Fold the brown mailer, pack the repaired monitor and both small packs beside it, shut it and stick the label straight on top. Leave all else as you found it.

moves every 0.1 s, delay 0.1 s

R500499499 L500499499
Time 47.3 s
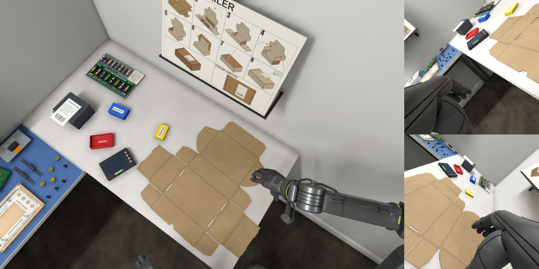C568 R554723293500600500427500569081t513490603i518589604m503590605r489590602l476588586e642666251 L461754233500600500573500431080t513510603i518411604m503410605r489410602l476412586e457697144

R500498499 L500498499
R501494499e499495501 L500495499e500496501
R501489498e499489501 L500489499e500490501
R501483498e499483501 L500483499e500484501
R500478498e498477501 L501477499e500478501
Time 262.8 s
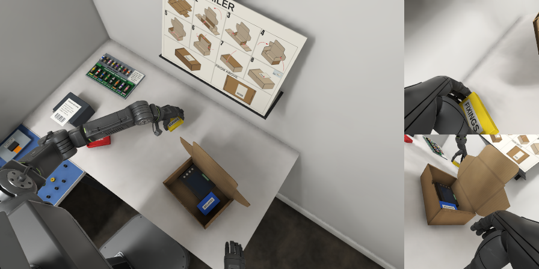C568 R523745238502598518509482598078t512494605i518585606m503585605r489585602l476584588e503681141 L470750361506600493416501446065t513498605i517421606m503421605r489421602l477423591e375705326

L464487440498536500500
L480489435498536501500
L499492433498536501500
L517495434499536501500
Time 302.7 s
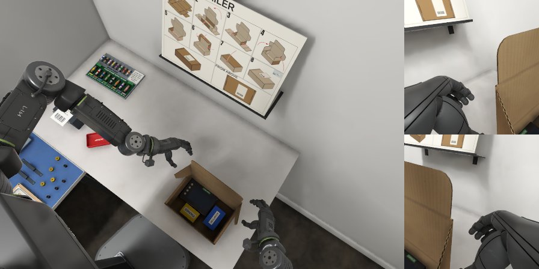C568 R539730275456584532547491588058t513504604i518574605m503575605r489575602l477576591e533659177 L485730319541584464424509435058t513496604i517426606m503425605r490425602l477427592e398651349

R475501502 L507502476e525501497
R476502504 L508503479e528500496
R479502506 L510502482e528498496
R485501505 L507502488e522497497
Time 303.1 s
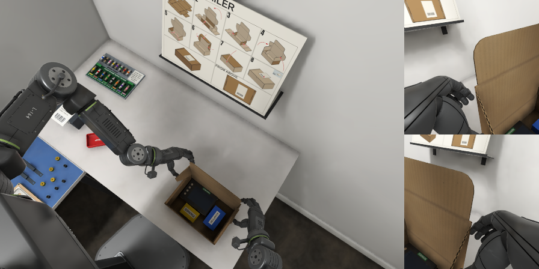C568 R532731276457585531546491589058t512504604i518574605m503575605r489575602l477576591e535656180 L487731311541584464424509435057t512496604i517426606m503425605r490425602l477427592e406651348

Le513498498
hold
Rt501500501 Lt500501500
R497499500 L499499499
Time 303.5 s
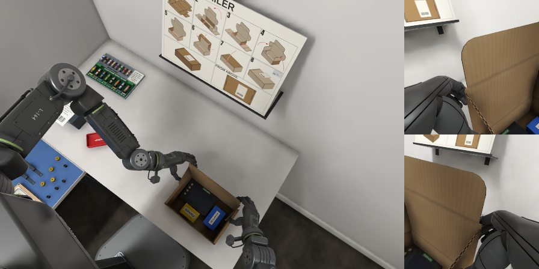C568 R529731277456585531545491589058t512504604i518574605m503575605r489575602l477576591e536655181 L489731309541584464424509435057t512496604i517426606m503425605r490425602l477427592e409651348

Rt502501500
Rt502501500
Lt501500500
R498500499t501502500i500497500m501497500r500496500l500496501 L499500499501500500500t501497500i500502500m501503500r500503500l499501500
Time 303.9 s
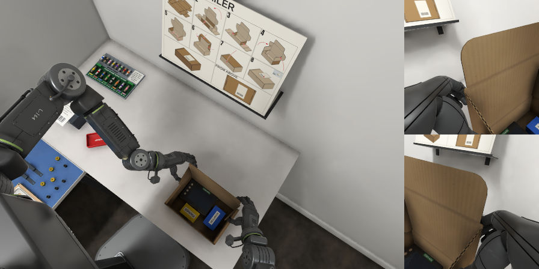C568 R529731277456585531545491589058t512504605i518574605m503575605r489575602l477576591e535655181 L489731309541584464424509436058t512496604i517426606m503425605r490425602l477427592e409651348

R495500497503500497500t501503500m501499500e494509492 L497501496504500498500t501495500i500501500m501501500r500504500
R492501493506500495500t501511500i499493501m500497500r500494500l500494500e489515484 L494502492506500496500t501487500i500506500m500503500r500506500l500502499
R489504488508501494500t501521498i499489500m500494499r500495500l500496500e485520478 L490504488507500494500t502477498i500511500m500506500r500505500l500501499
R488506485508501495500t501521497i499489499m500493499r500496500l500496499e482521476 L488506485507500494500t502478497i500512499m500507499r500505500l500502499e489524494
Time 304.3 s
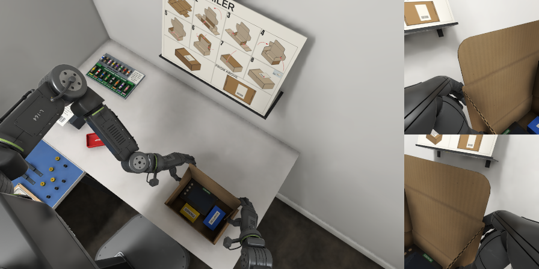C568 R528732275460585535545485588045t512513605i517569606m503571605r489569602l477570592e533659177 L488732307543585469424515436043t512486604i517431606m503429605r490431602l477430592e409653347

R487510483508500495500t502525494i500485498m500492499l500498500 L486509484507500494500t503476494i500514498m500509499l499502499e484530491
R487512483508500494500t502514496i500491498m500496499 L486512484508500494500t502488496i500509498m500505499e483533489
R487515483509500493500t502509498i500489498m500492499r500496500l500497500 L486516484509500493500t501492498i500510499m500509500r500504500l500504500e486533487
R488516484509500493500t501499501i500492499m500494500r500490500l500491500 L487517486509500493500t500501501i500506499m500506500r500509500l500508500e487531486
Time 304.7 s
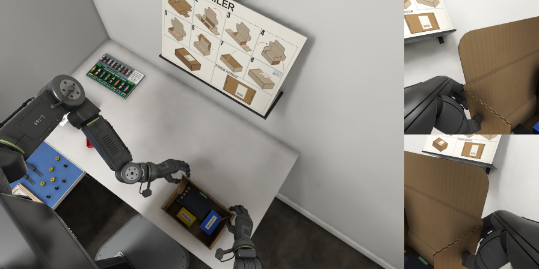C568 R524735270465584543544474586018t513531601i517560604m503564604r489566602l477567592e526665169 L484735302549584476426526438016t513468600i517440604m503437604r490434602l477433592e404663344

R491513489506500494500t500494503i500495500r500489500l500490500 L491512489t500505502i500504500r500510500l500510500
Rt500494502m500498501r500491500l500491500 L494507494503500497500t500505502m500502500r500509500l500509500
Rr500494500l500494500 Lt501505502
Ri500499500 L499501499t501504502i500501501m500500501r500503500
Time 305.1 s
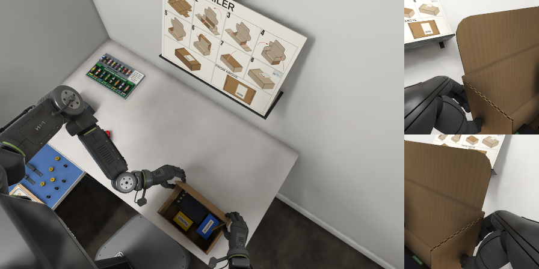C568 R522738268469583547542468585021t511524603i517557605m503559605r489555602l477556592e522669166 L482738300553583480427532440018t512473603i517443605m503442604r490445602l477444592e402668342

Rt502498500
Rt502498501 Lt501503501m500500501r500502500l500501500
Rt502498501 Lt501501500m500502500r500502500l500502500
Rt502498501 Lr500502500
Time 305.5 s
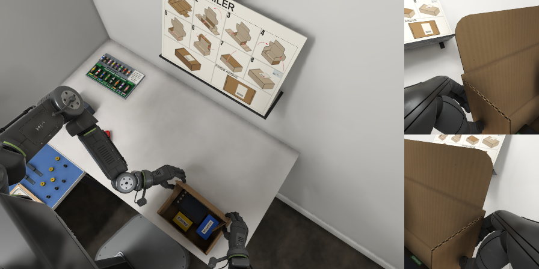C568 R522739268470583547542468585024t511522604i517557605m503559605r489553602l477555592e522669166 L482739300553583480427532440021t511476604i517442606m503442605r490447602l477445592e402668342

Ll500502500
R498500499501500500500i500500501 L499500499501500499500
R497502497502500499500 L498502497502500498500
R495503495503500498500 L496503495503500498500
R494504494503500497500m500501500 L495504494503500497500
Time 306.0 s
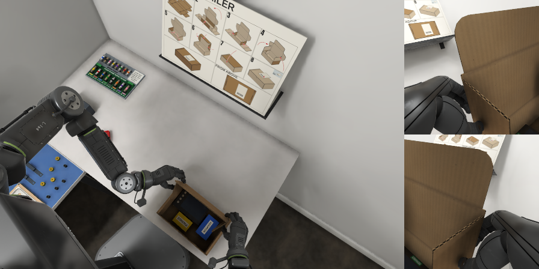C568 R522739267470583548542467584025t512521604i517558606m503559605r489553602l477555592e522669166 L482739300554582481427534440021t511476604i517442606m503444605r490448602l477447592e402669341

R494504495503500498500i500499499 L495504494503499497500
R496503496
Rt501500500
hold
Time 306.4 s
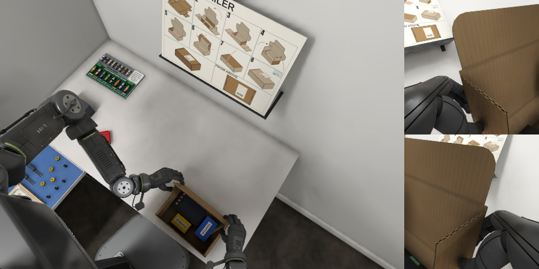C568 R521740266472582550541463583026t512520604i517559605m503559605r489553602l477555592e520670165 L480740298556581484429537441021t511477604i517442606m503444605r490448602l477447592e401671340

hold
hold
R504498500i500499500 L499498505t501501500m500499500l500499500
R510496500t500501500i500499500 L497495513t501505501i500497500m500495501r499494500l500493501
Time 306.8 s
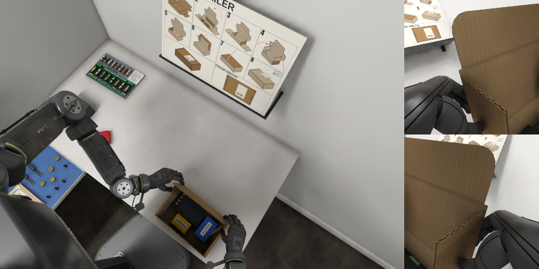C568 R521740266471582550541463583027t512520604i517559605m503559605r489553602l477555592e521670165 L480740298556581484429538441021t511477604i517442606m503444605r490448602l477447592e401671340

R521492496t500499500i500501500m500501500r500501500l500501500 L485488525t501511501i500491500m500489501r500488500l500489501e474484511
R528489492500499498500 L470481535t501513501i500489500m500488500r500484500l499486500e454477514
R524485489499492493500i500501500m500502500r500502500l500502500 L457473538t501510500l500487499
R515482487498485486500t500496500i500503500m500503500r500507500l500507500 L451468538r500492500l501491499
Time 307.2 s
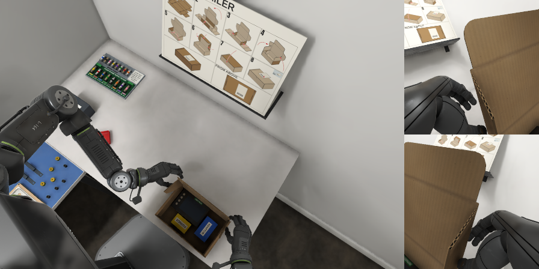C568 R528738264472582550540463584028t512519604i517560605m503560605r489554602l477555592e526663167 L475736306556581484429537441042t512487605i518433606m503433606r490435603l476435593e389664344

R508479487497479482500m500502500r500509500l500509500 L450465536
R504479487497476480500t501498500 L449464534
R503479487496475480500 L450463534
R501479487496475479500 L452465532
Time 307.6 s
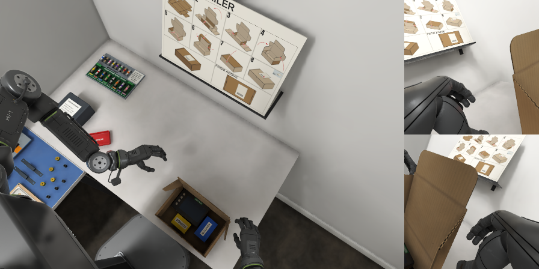C568 R531732260478588542513460591034t512516604i517562605m503562605r489562602l477564592e532651168 L459725319556581484429538441047t513491604i518431606m503431605r490430603l477428592e368651345

R500478488496475479500 L465474523
R498477489496475479500
R497477490496475479500 L492494504
R496478492496474479500
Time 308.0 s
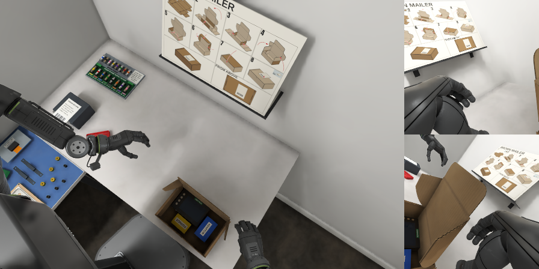C568 R531725256490594533478465591034t513516604i517562605m503562605r489563602l477565592e535640168 L449717326556581484429538441047t513491604i518431606m503431605r490430603l477428592e355643342

R492479495496474479500e505472504
R486481498496474479500e505476507
R481487502496475479500e506481512
R478494505496475479500e509483521
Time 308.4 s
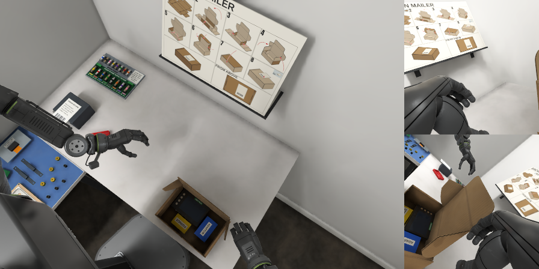C568 R529719255503596528446478582034t513516604i517562605m503562605r489563602l477565592e536632170 L449717326556581484429538441047t513491604i518431606m503431605r490430603l477428592e355643342

R477500508496475478500e511481532
R478503509497475480500e511482536
R484503507498482485500e508484531
hold
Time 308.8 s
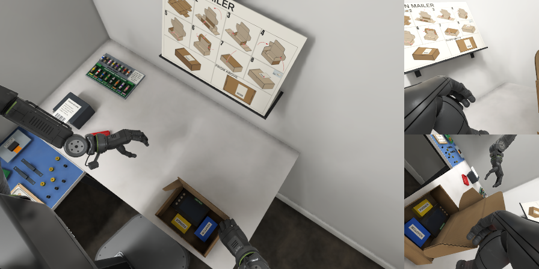C568 R523719257518595526423497564034t513516604i517562605m503562605r489563602l477564592e540626180 L449717326556581484429538441047t513491604i518431606m503431605r490430603l477428592e355643342

hold
hold
hold
hold
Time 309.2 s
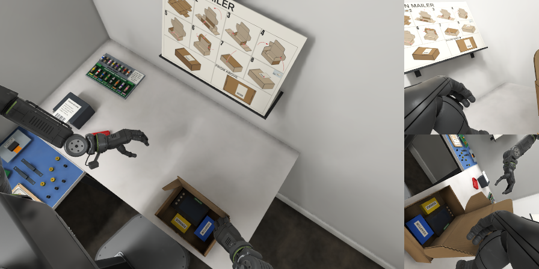C568 R521719258522594527420501560034t513516604i517562605m503562605r489563602l477565592e540625182 L449717326556581484429538441047t513491604i518431606m503431605r490430603l477428592e355643342

L500499499500501500500
L504497494501505499500
L510492483502512497500e500502500
L517485470503521496500e500505499
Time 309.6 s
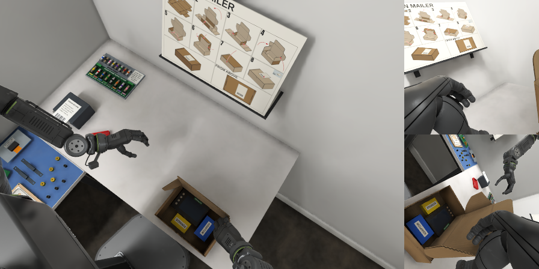C568 R521719258521594527420501560034t513516604i517562605m503562605r489563602l477565592e540625182 L450717325556581483427538443047t513491604i518431606m503431605r490430603l477428592e355643342

L520480458506529494500e501509498
L520477450510537494500e501511498
L515478446515543495500e501513497
L508482448521545497500e500515496
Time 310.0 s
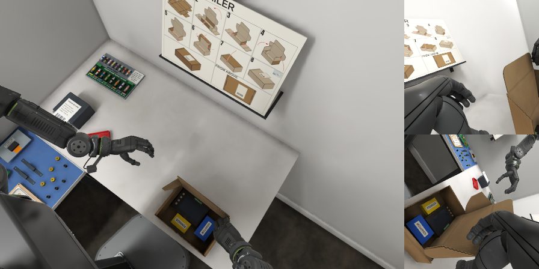C568 R521719258521594527420501560034t513516604i517562605m503562605r489563602l477565592e540625182 L456711312553579471416546472047t513491604i518431606m503431605r490430603l477428592e355646341

L500489458527545499500e500517494
L493497472533542502500e497517493
L489504490538536505500e496516492
L486510509542527509500e495515491
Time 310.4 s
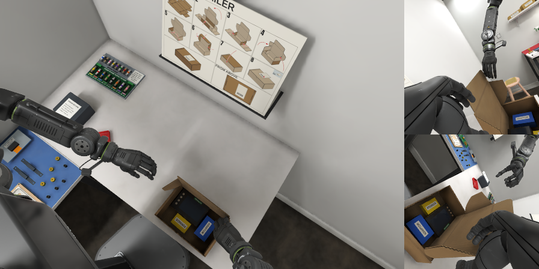C568 R521719258521594527420501560034t513516604i517562605m503562605r489563602l477565592e540625182 L455708299539588473416546529047t513491604i518431606m503431605r490430603l477428592e354651339

L486511525542519510500e494513491
L486509536539512511500e494511491
L487506539533506510500e494508492
L488503535526502508500e495506493
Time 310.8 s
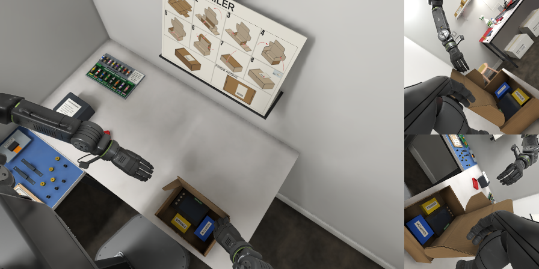C568 R521719258521594527420501560034t513516604i517562605m503562605r489563602l477565592e540625182 L451711307527596507423517562047t513491604i518431606m503431605r490430603l477428592e352655336

L491501525518501506500e496504496
L495500514
L498499506505500502500
L499499501
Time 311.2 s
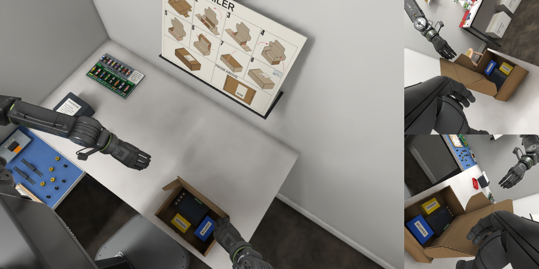C568 R521719258521594527420501560034t513516604i517562605m503562605r489563602l477565592e540625182 L448712316521594526424500565047t513491604i518431606m503431605r490430603l477428592e351656335

hold
hold
hold
L513506486t500494500i500504500m500505500r500505500l500505500
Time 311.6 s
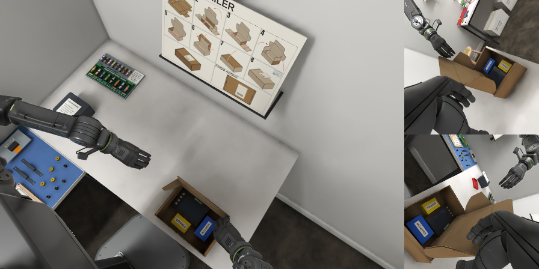C568 R521719258521594527420501560034t513516604i517562605m503562605r489563602l477565592e540625182 L448712316521594527424499565047t513491604i518431606m503431605r490430603l477428592e351656335

L528511473500500499500
L540516463501500499500i500505500m500505500r500505500
L545516460t500497500m500501500r500504500l500503500
L546517458501500499500t500489498i500507499m500503499
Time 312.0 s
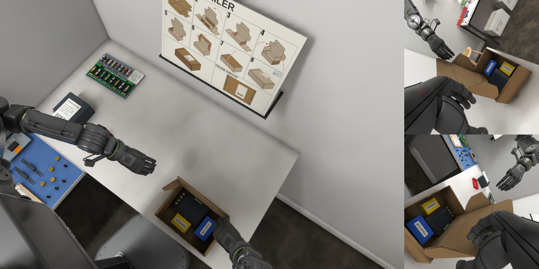C568 R521719258521594527420501560034t513516604i517562605m503562605r489563602l477565592e540625182 L457716308521594527424499565037t513486605i517435606m503436605r490435603l477433592e362673331

R499501499t500501500m500501500r500499500l500499500 L544517460t500501500i500502500m500501500l500503500
R497510499i500499500m500499500 L531520470501499499500t500496499i500504499m500503499
R495520499501501500500e501519502 L518523483500498499500t500503501i500499500m500501501e518520485
R494528499502502500500e500526502 L507526493500498498500e504513485
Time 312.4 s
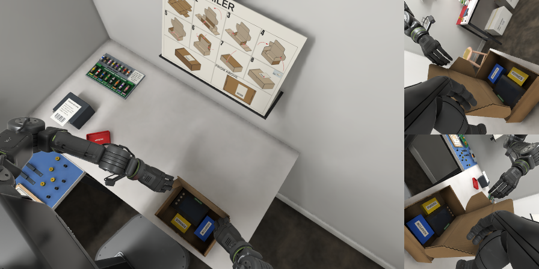C568 R521721258521594527420501560033t513517604i517562605m503562605r489562602l477564592e541627182 L470722297521594528423498564030t513482604i517440605m503438605r490437603l477436592e374686324

R493530499502503500500t500503500i500497500m500498500r500497500l500498500e500527503 L503527498499497498500t500500501i500502500m500501500r500504500l500502500
R490522502502505501500t500505500i500495500m500493500r500495500l500492500e502515512 L504520496499495498500t500496500i500505500m500505500r500506500l500508500
R487512505503507502500i500495500m500496500r500495500l500496500 L507511493498493497500t500495500m500506500r500506500l500505500
R485503508504509503500t500504500i500495500m500496500r500495500l500495500 L509504490498491497500t500495500i500504500r500506500l500505500
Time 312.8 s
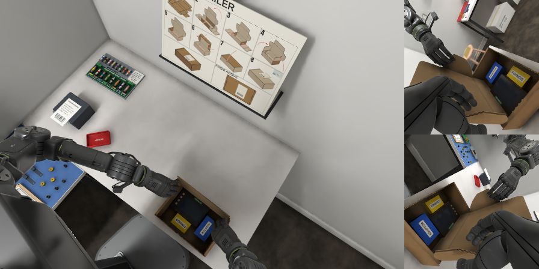C568 R519729258522593528422499563025t513520604i517558605m503558605r489559602l477559592e541633185 L472730295522593528421500561026t513481605i517442605m503441605r490441603l477440592e374690319

R486500507503510502500t500499500i500495500m500496500r500495500l500495500e502500513 L510501489498491497500t500495500i500505500m500505500r500506500l500505500
Ri500495500r500495500 L507499492499493498500t500501500m500506500r500506500
R495500501500504500500i500495500m500496500r500495500l500495500 Lt500501500i500505500r500506499l500505500
R497500500i500495500m500496500r500495500l500495500 L501499498i500505500m500506500r500506499l500505500
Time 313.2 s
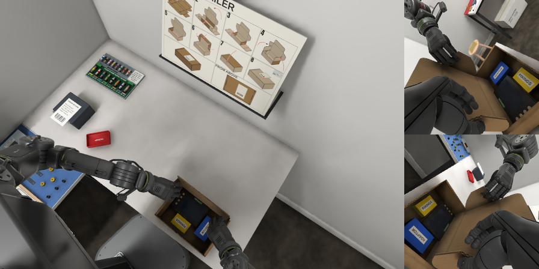C568 R516730260522593529429495570021t513519605i517552605m503554605r489553602l477554592e542633188 L475730293522593528416504553018t513478605i517447605m503447606r490448603l477446592e376694314

Ri500495500m500496500r500495500l500495500 Li500505500m500506500r500506500l500505500
Ri500494500m500496500r500495500l500494500 Li500505500m500506500l500505500
Ri500494500m500495500r500495500l500494500 Li500505500m500506500r500505500l500506500
Ri500494500m500495500r500495500 Li500505500m500505500
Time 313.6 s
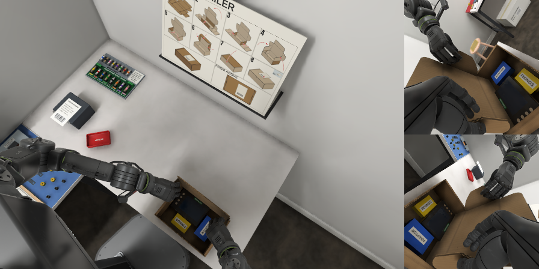C568 R515730260522593528429496570016t513519605i517546606m503549605r489547602l477548592e542633189 L475730292522593528415504553013t513480605i517453605m503454606r490455602l477452592e376694314

Rm500495500r500496500 Lt500493499i500502499m500501499r500504500l500505500
Rm500495500 Lt501483496i500505497m500502498
Rt501511498i500496498m500500499r500496500l500496500 Lt502474491i499509495m500504497l501502499
Rt502523494i499491496m500496498r500499500l500499500 Lt503470486i499512493m500506496r501505497l501503499
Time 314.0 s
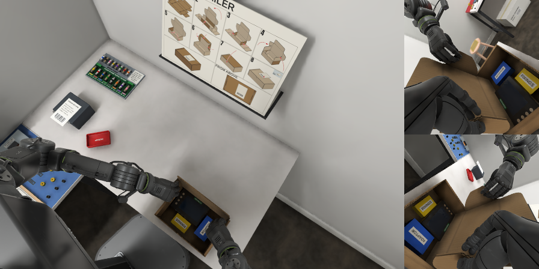C568 R515730260522593528429495570010t513519604i517540605m503543605r489542602l477544592e542633189 L475730292522593528415504553002t513473604i517459604m503458604r489458603l476456592e376694314

Rt503533487i498486492m500494496r500496500l501498499 Li499511494m501506496r501507497
Rt504531486i499488493m501493496r502494497l501496498 Lt503475488i499513494m501508496
Rt504530487i498486492m501494498r502492496 Lr501506497
Ri498484491m501494498r502491495l501496499 Lr502507497l502503499
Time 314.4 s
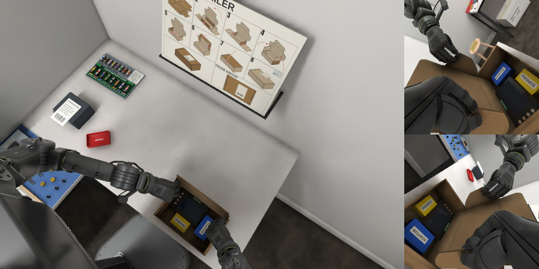C568 R515730261522593529429496570000t513528603i517537603m504540603r489542604l476544592e542633189 L475730292522593528415504553000t513469603i518459603m504458604r489458603l476457592e376694314

Rr501492496l502496499
Rm500494497
R500500499t504529486 L498500499
R497503495501501500500 L495503496500499499500
R493506491502501499500 L492506492502499498500
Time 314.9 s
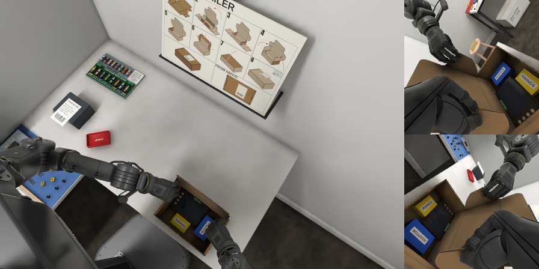C568 R515730260522593528428496570000t512527604i517536603m505539604r488542603l476543592e542633189 L475730292522593528415504553000t513470603i518460604m503459604r490458603l476457592e376694314

R490511487507501495500 L489511489507499494500
R488515486512502491500e490532466 L487515488511500491500
R488518489516502488500e484544459 L487518492515501488500t503474487i498513493l500502499
R490518492517503487500e479548458 L489520496516501487500
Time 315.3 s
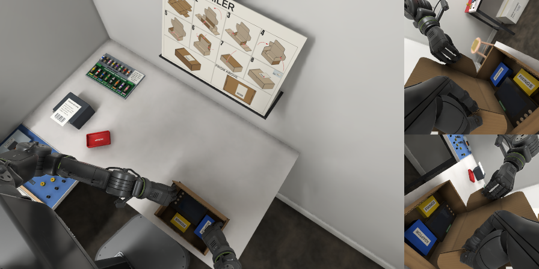C568 R512733258528589536428494570000t512527604i517536603m505539604r488541603l477542592e539641181 L473733289528589535416505554000t513470603i518460604m503459604r490458603l477458592e370695308

R494514495513503490500 L492515499513501490500
L495510501
hold
hold
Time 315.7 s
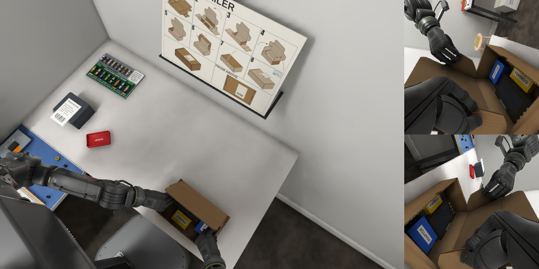C568 R510737256538580546429493570000t512527604i517536603m505539604r488541603l477542592e535650174 L471737289538580546417507556000t513470603i518460604m503459604r490458603l476457592e365695303

hold
L498502501
R499500501
R497501505499500501500t505530485m499494496l499498499 L498503501499498500500
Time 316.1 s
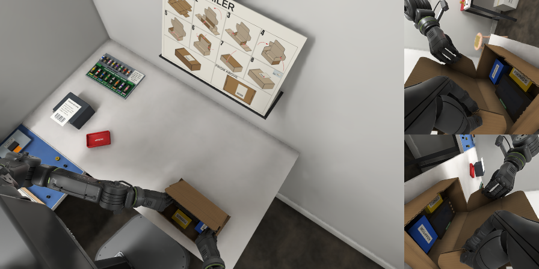C568 R510737256538580547429493570000t512527604i517536603m505539604r488541603l477543592e535650174 L471737289538580547418507556000t513470603i518460604m503459604r490458603l476457592e365695303

R495504509501500499500 L499506505501499498500
R495509512506502496500 L500511511504500495500
R496514515510504492500 L501516518509502492500l499501500
R496518517514505489500t505529486i498483490m498494496 L502520523513504489500
